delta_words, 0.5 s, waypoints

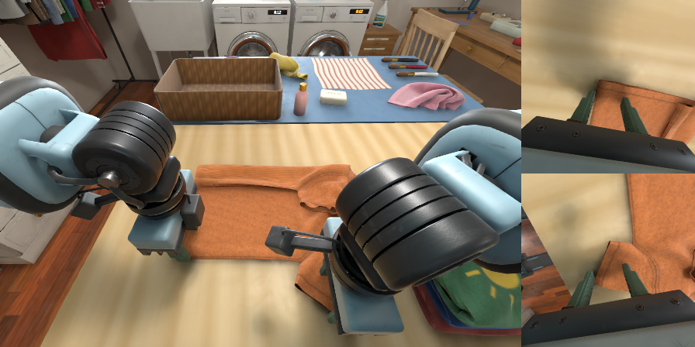R 104 344 75, 1 100 0, 2 0 100, 50. L -127 347 156, 1 100 -1, 2 1 100, 46. Base. Camera 1173, 0 75 67, 100 0 0

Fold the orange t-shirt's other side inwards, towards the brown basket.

R down 17 near 3 tipaway 0 L left 2 down 13 near 2 tipaway 0 B500500500
